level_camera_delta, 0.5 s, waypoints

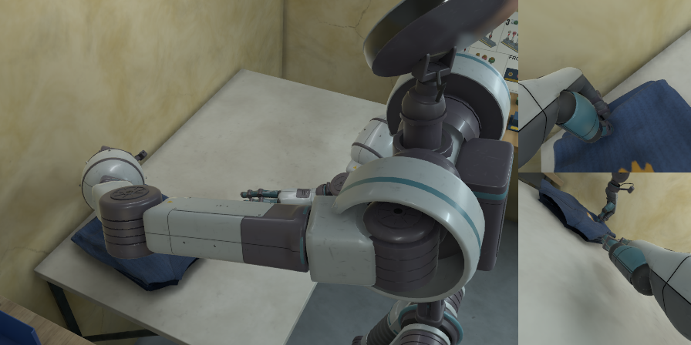R 47 1190 1136, -41 90 17, -89 -43 14, 35, tips 72 128 91, 38 177 120, 6 189 126. L -458 1119 1122, 9 99 -6, 82 -10 -56, 1, tips 21 -43 154, 30 -66 155, 6 -63 155. Base. Camera 1989, -1 66 75, 100 1 0

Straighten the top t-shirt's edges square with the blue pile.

R500500500500500500499t500500501i500500500m500500500 L490500507500500500499t502479493i500512495m501508496
